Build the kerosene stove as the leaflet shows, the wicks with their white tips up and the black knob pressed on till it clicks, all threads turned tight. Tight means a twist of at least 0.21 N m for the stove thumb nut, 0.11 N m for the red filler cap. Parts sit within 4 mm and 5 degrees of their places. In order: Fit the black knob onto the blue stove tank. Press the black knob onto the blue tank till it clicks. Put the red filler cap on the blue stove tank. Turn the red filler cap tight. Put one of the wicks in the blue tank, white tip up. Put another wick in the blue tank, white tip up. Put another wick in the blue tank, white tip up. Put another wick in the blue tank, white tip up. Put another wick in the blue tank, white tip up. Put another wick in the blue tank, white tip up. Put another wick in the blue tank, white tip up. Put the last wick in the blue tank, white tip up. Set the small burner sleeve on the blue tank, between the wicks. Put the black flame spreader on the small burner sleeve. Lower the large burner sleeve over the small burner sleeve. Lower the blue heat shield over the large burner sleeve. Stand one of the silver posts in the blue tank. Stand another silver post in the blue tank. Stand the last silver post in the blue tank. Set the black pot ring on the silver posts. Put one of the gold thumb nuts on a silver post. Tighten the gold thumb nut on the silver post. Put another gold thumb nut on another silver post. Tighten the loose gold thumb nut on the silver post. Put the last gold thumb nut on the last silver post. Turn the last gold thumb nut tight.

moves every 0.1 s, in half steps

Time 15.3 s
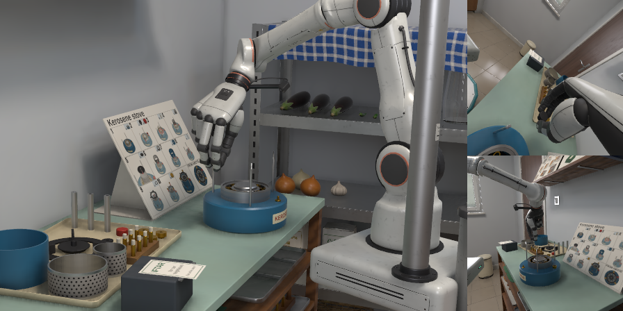C512 R497603716487599506451499413016t521549676i534588678m509586677r486561579l469559572e584504673

R595464538500506496500
R597472537500506496500
R595484538498506496500
R589498536
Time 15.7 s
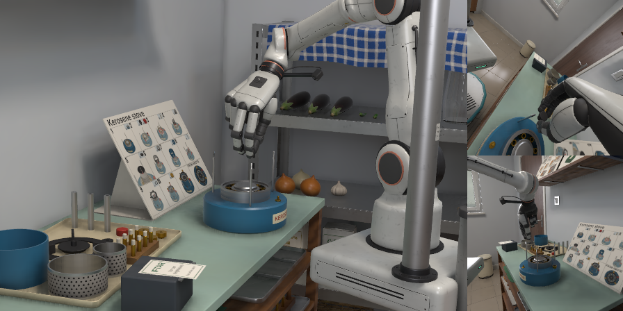C512 R517597724487599507447499415016t521549676i534588678m509586677r486561579l469559572e592503667

R579516532500504496500
R566534525500504496500
R553552521500504496500
R542566517500504496500
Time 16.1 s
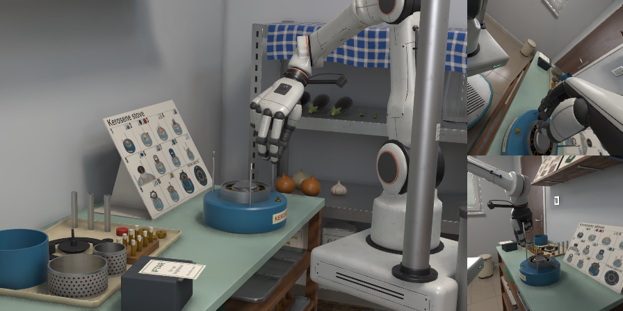C512 R532604730488599507445499417016t521549676i534588678m509586677r486561579l469559572e594503668

R528574511500504496500
R516572505
R508558503502502499500
R505538502
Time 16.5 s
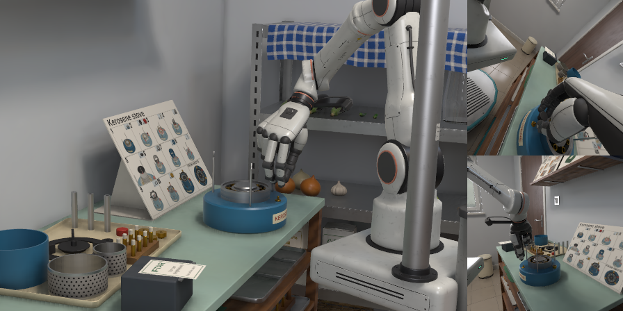C512 R536619732490599506443499418016t521549676i534588678m509586677r486561579l469559572e592504675

R502516499
hold
hold
hold
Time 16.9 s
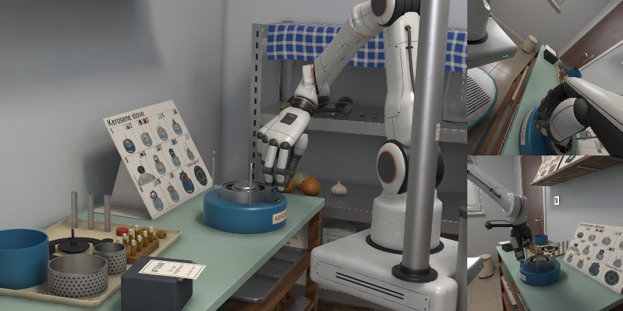C512 R536621732490599507443500418016t521549676i534588678m509586677r486561579l469559572e592504675

hold
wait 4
R496506506
R492510511
R496508509
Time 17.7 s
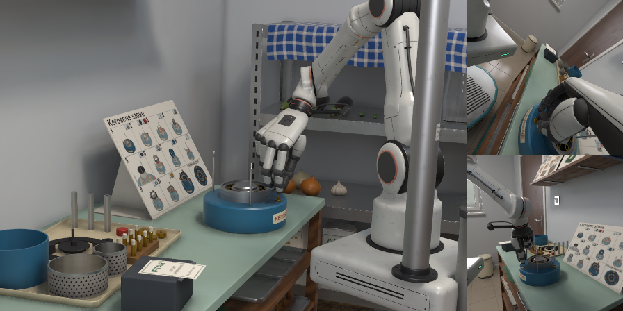C512 R535623733490599507443500418016t521549676i534588678m509586677r486561579l469559572e591505677

hold
hold
hold
hold
R499500498
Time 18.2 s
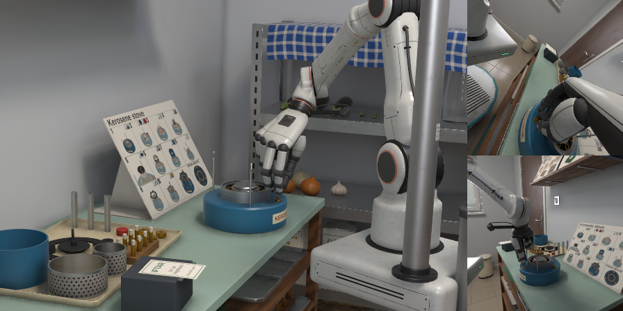C512 R535623734490599507443500418016t521549676i534588678m509586677r486561579l469559572e591505678

R499502498
R502504499
R502504499
R502504499
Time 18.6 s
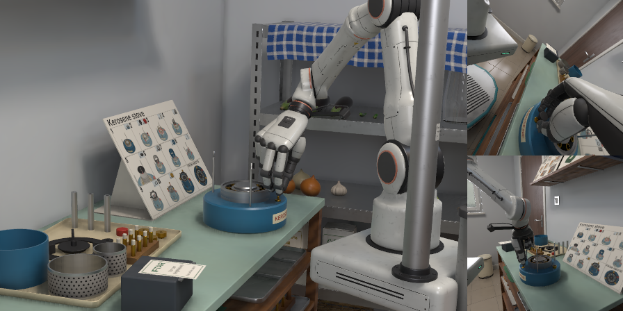C512 R535624733490599507443500418016t521549676i534588678m509586677r486561579l469559572e591505678

R500504500t503513496i498490497m499494497
R500506500
R502510499
R502510499
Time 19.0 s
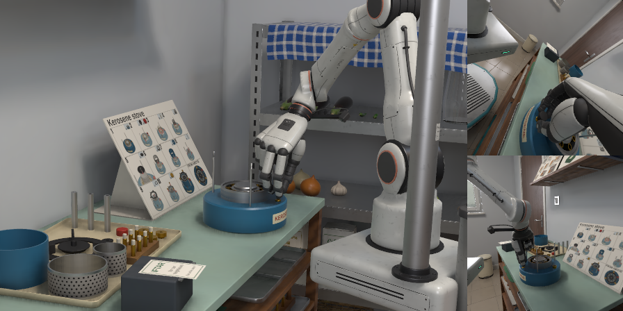C512 R535626733490599507443500418016t522549676i534588678m508584675r486561579l469559572e590505679

R502508499
R502498499
Rt501513496m501497499
R500500500
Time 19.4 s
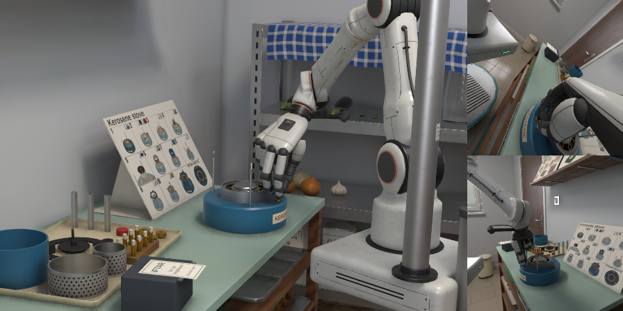C512 R535626733490599507443500418016t521549676i534588678m508584675r486561579l469559572e590505679

hold
hold
hold
R500504500t502517495i498488496m499494498
R500508500t503524492i497485495m499491497r499500500
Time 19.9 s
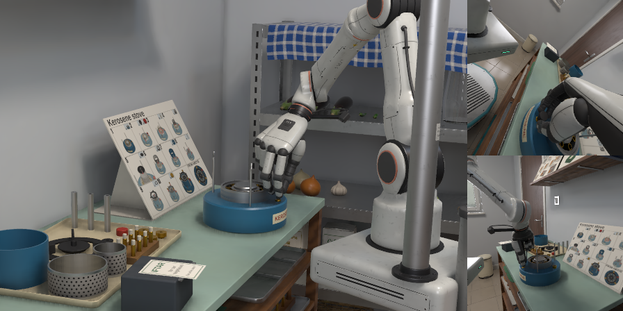C512 R535626733490599507443500418015t521549676i534587677m508584675r486561579l469559572e590505679

R502510499t503525492i497484495
R502514499t503525491
R500516500
R500520500t503527490i497487496m500491497
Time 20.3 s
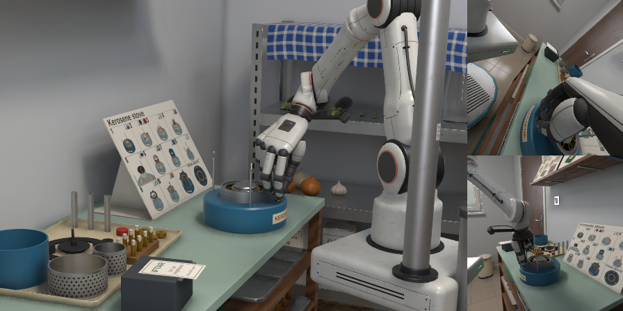C512 R535626733489599507442500418014t521550676i534587677m508583675r485561579l469559572e590505679

R500524500
R500526500
hold
R499504498t503515495i498486496m500496499
